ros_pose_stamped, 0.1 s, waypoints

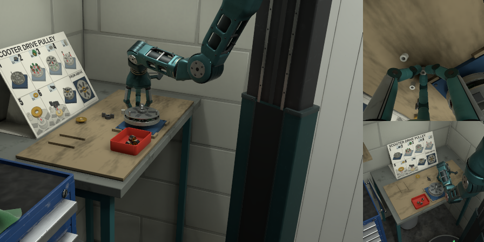R 112 -448 29, 0 0 -100, 63 78 0, 8, tips 0 -13 151, 11 6 150, -11 6 150. Base. Camera 1057 730 594, -66 -66 -37, -72 69 6
pose: {position: {x: 0.1122, y: -0.4482, z: 0.0290}, orientation: {x: 0.332, y: 0.943, z: 0.000, w: 0.001}}
gripper: {position: 0.0084}
thumb: {thumb_x: 0.0000, thumb_y: -0.0131, thumb_z: 0.1515}
index: {index_x: 0.0106, index_y: 0.0061, index_z: 0.1503}
middle: {middle_x: -0.0105, middle_y: 0.0061, middle_z: 0.1502}
base: {forward: 0.0000, left: 0.0000, turn_left: 0.000}

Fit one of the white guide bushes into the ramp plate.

pose: {position: {x: 0.1119, y: -0.4470, z: 0.0379}, orientation: {x: 0.329, y: 0.944, z: 0.000, w: 0.001}}
gripper: {position: 0.0000}
thumb: {thumb_x: 0.0000, thumb_y: -0.0043, thumb_z: 0.1476}
index: {index_x: 0.0012, index_y: 0.0010, index_z: 0.1448}
middle: {middle_x: -0.0012, middle_y: 0.0011, middle_z: 0.1447}
base: {forward: -0.0002, left: 0.0000, turn_left: -0.001}
